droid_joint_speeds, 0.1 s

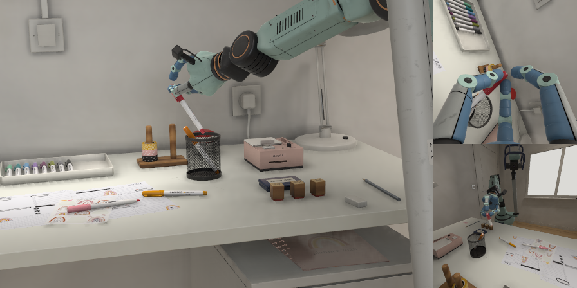R joints -30 22 81 23 -8 34, 702 374 221, 83 45 -32, 55 -72 43, 13, tips 0 -12 147, 17 9 147, -10 7 148. Torso joints 27. Camera -855 698 423, 95 -25 -21, -26 -97 -2

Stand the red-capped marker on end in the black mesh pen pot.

[0.04, 0.07, 0.13, 0.08, -0.84, 0.21, 1.00, 0.000, 0.000, 0.000, 0.000, 0.000, 0.000, 0.000, 0.000, 0.000, 0.000]
